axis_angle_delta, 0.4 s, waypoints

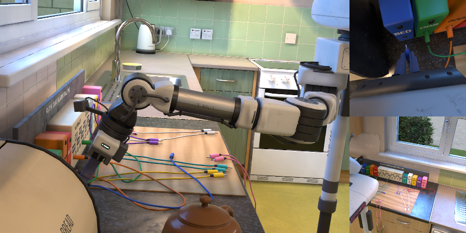R 844 386 76, 47 0 -88, 0 -100 0, 10. Base. Camera 705 1407 456, -4 -97 -22, -100 3 7

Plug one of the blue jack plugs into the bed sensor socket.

position: 0.5 -0.1 -0.1; rotation: 0.34 -0.43 -0.83 0.2; gripper: 0.0
